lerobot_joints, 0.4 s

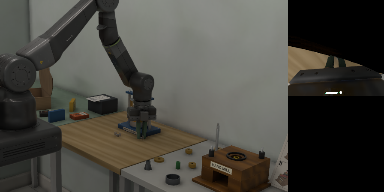R joints 3 63 84 0 33 -65, 572 -90 14, 0 0 -100, 89 -46 0, 12. Torso joints 456. Base. Camera -674 -1419 658, 66 70 -25, 73 -68 3
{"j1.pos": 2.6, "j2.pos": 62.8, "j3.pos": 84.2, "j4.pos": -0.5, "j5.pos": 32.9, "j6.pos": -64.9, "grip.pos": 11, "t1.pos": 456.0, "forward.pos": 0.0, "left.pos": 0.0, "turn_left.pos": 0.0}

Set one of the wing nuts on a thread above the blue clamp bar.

{"j1.pos": 2.6, "j2.pos": 56.8, "j3.pos": 85.2, "j4.pos": 0.0, "j5.pos": 37.9, "j6.pos": -65.5, "grip.pos": 0, "t1.pos": 456.0, "forward.pos": 0.0, "left.pos": 0.0, "turn_left.pos": 0.0}
